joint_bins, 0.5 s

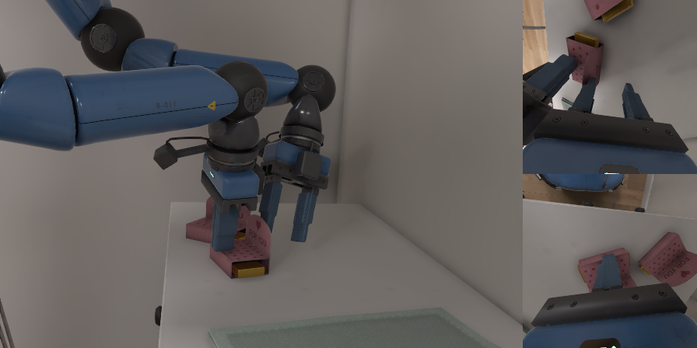R joints -21 6 91 14 -92 12, 444 -17 38, -1 26 -97, -17 95 26, 0. L joints -17 31 54 21 -94 -61, 535 -10 51, -25 -30 -92, 94 17 -31, 48. Torso joints 795. Camera 306 -757 275, 24 95 -18, 97 -24 5

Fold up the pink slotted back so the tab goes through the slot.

128 128 128 128 128 128 0 127 123 136 128 126 130 133 128
